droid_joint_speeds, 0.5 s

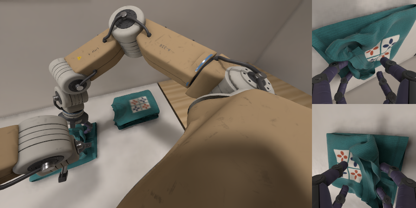R joints 107 7 -117 88 -43 1 -62, 489 -21 58, 29 34 -89, -51 -74 -45, 64, tips 0 -41 146, 0 40 146. L joints 106 -16 -113 97 -79 -24 74, 435 18 57, 61 3 -80, 51 75 42, 65, tips 0 41 146, 0 -41 147. Torso joints 433. Base. Head -54 49. Camera 74 -64 498, 38 -53 -76, -81 -58 0

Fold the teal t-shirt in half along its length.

[0.07, -0.12, 0.01, -0.14, -0.14, 0.19, 0.02, 0.49, 0.000, 0.000, 0.000, 0.000, 0.000, 0.000, 0.15, 0.12, -0.03, 0.13, 0.21, 0.11, 0.01, 0.49, 0.000, 0.000, 0.000, 0.000, 0.000, 0.000, -0.001, 0.000, 0.000, 0.000, 0.00, 0.00]
